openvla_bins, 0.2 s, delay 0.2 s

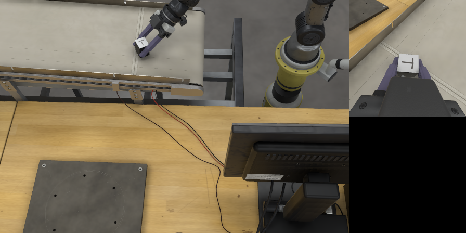R -117 -229 1291, -67 60 44, -47 -80 38, 38. Camera 1184, -6 -46 -89

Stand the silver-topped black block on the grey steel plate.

127 123 116 128 128 128 91
